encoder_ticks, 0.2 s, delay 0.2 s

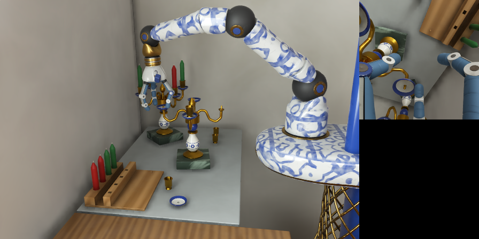R joints -30 46 -50 72 33 79 -13, 599 22 1072, -4 -1 -100, 99 -10 -4, 69, tips 0 -42 147, 37 21 146, -37 21 146. Torso joints 587. Base. Camera 258 1178 1395, 21 -93 -30, -98 -21 -3
1702,2568,1474,2869,2427,2949,1904,69,0,-42,147,37,21,146,-37,21,146,587,0,0,2048

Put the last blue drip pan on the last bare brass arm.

1586,2569,1534,2982,2428,2818,1733,69,0,-43,147,37,21,146,-37,21,147,587,0,0,2048
